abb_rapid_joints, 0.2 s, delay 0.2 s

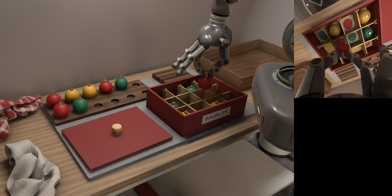R joints 36 22 -26 131 21 35 -114, 277 -334 168, 8 2 -100, 95 30 9, 8, tips 0 -17 176, 30 110 168, 0 14 178, -30 112 167. Torso joints 816. Base. Camera 308 712 628, 15 -86 -49, -98 -19 3
MoveAbsJ [36.3,22.4,-26.5,131.5,20.9,35.4,-113.7], vmax, fine, tool0;
g_MoveTo 7.8;
Set_thumb [0.0,-17.1,175.7];
Set_index [30.3,109.8,168.1];
Set_middle [0.0,14.0,177.8];
Set_ring [-30.3,112.2,167.3];
Set_torso [816.3];
Set_base [0.0,0.0,0.0];

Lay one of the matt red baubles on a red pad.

MoveAbsJ [36.7,23.1,-26.0,131.4,21.6,34.8,-114.0], vmax, fine, tool0;
g_MoveTo 0.0;
Set_thumb [0.0,-14.5,174.7];
Set_index [30.3,109.7,168.2];
Set_middle [0.0,10.8,176.6];
Set_ring [-30.3,116.3,163.7];
